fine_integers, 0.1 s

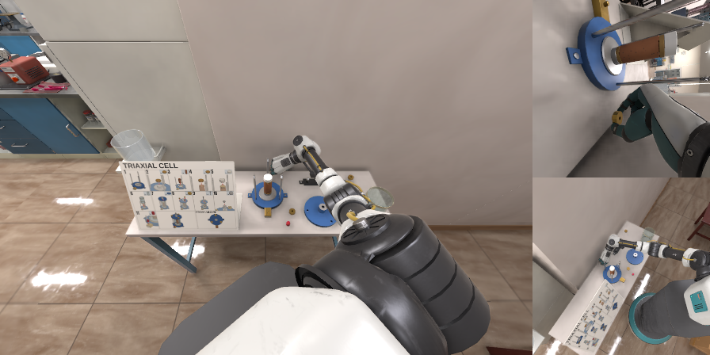R 521 -438 38, 56 -5 -83, 9 100 0, 12, tips 16 27 124, 16 63 125, 6 45 62, -11 42 56, -22 42 51. Base. Head -35 50. Camera 59 -50 714, 52 -37 -77, -58 -81 0
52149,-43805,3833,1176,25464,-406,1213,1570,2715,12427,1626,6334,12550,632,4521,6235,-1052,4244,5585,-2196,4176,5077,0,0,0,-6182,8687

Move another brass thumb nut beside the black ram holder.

48741,-45664,5345,3180,25206,-963,0,1629,3917,12131,1768,5125,12200,632,4523,6226,-1078,4271,5552,-2154,4173,5072,1,0,1,-6186,8687
